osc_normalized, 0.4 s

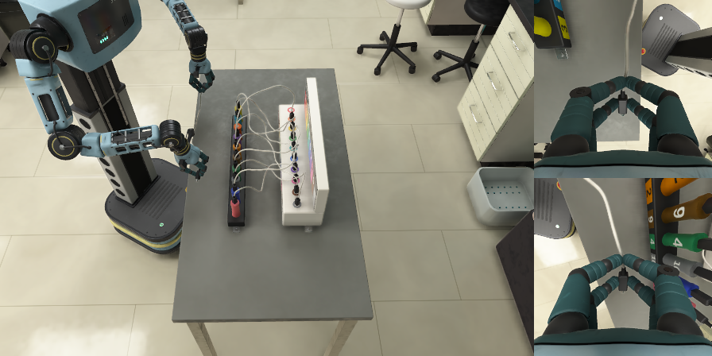R 460 -108 112, 17 22 -96, 92 31 24, 0, tips 18 -7 128, 19 7 128, -19 12 131, -19 -12 131. L 244 236 119, 7 -11 -99, -90 -45 -2, 0, tips 18 9 128, 19 -3 127, -19 -12 130, -19 12 130. Base. Camera 1104 -764 1306, -28 50 -82, 87 49 0

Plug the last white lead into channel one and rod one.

[-0.041, 0.076, 0.090, 0.171, -0.072, -0.094, 1.00, 0.000, 0.000, 0.000, 0.000, 0.000, 0.000, 0.000, 0.000, 0.000, 0.000, 0.000, 0.000, 0.084, 0.043, 0.090, -0.088, -0.061, -0.035, 1.00, 0.000, 0.000, 0.000, 0.000, 0.000, 0.000, 0.000, 0.000, 0.000, 0.000, 0.000, 0.000, 0.000, 0.000, 0.000]
